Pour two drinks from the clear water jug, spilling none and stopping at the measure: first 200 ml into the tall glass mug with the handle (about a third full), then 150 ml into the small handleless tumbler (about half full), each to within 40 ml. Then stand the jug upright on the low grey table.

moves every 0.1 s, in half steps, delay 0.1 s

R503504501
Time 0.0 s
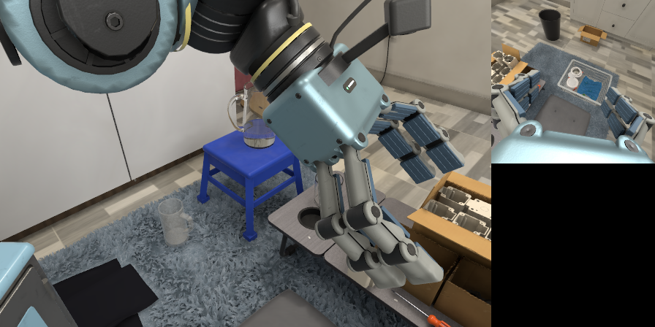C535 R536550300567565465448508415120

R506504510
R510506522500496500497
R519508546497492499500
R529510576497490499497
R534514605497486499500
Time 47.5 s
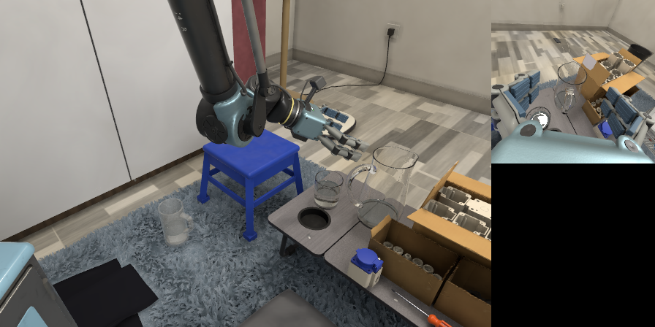C535 R559602420589544510510501401120

hold
hold
hold
hold
hold
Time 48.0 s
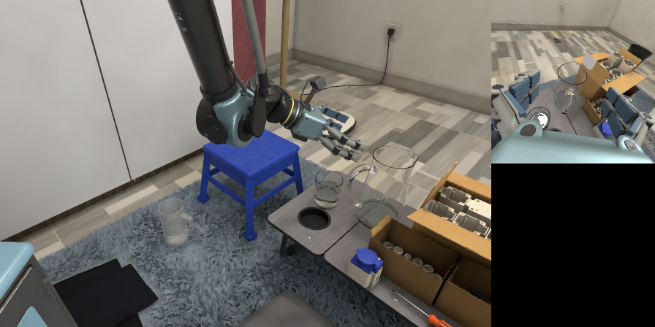C535 R559602419589544510510501401120

hold
hold
hold
hold
hold
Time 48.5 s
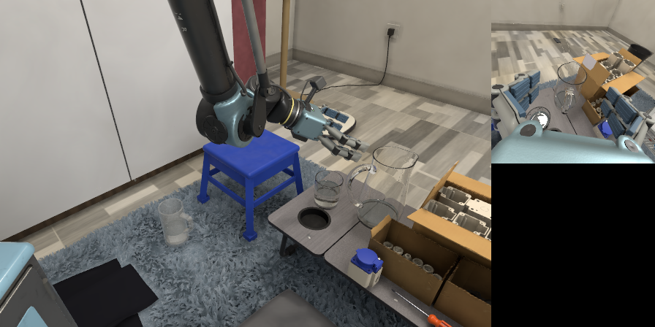C535 R559602419589544510510501401120

hold
hold
hold
hold
hold
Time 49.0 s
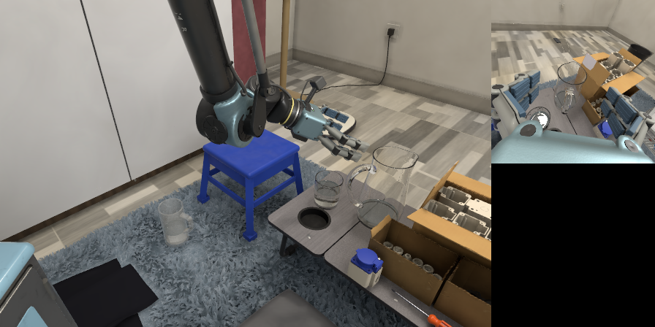C535 R559602419589544510510501401120

done
